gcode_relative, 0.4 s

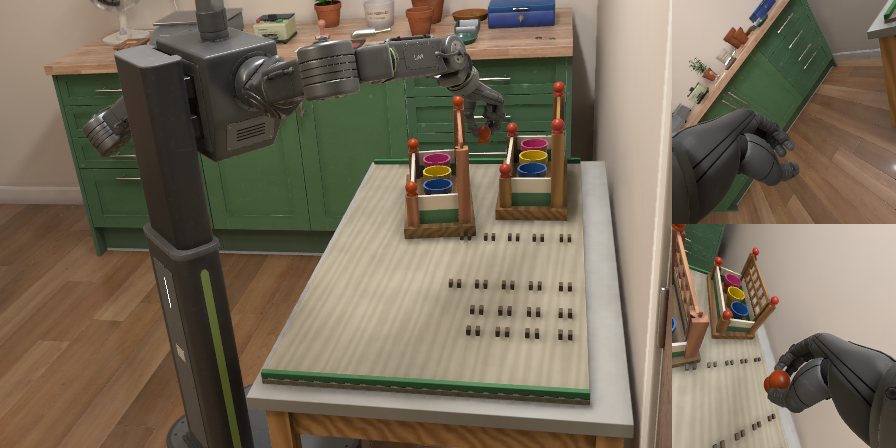R 409 -440 329, 0 0 -100, 100 -7 0, 20, tips 13 23 104, 20 55 105, 5 56 105, -9 36 47, -18 35 43. L 240 495 139, -1 3 -100, -90 -43 -1, 16, tips 12 -25 105, 20 -53 106, 5 -54 105, -8 -34 56, -18 -33 50. Base. Camera -662 -1671 910, 45 79 -43, 84 -54 -10

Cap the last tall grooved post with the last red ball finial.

T1 G91 G1 X40.0 Y83.6 Z-21.2 A0.5 B0.2 C12.8 S5.4
T2 G91 G1 X0.3 Y0.1 Z-0.2 A0.0 B0.0 C0.0 S15.5
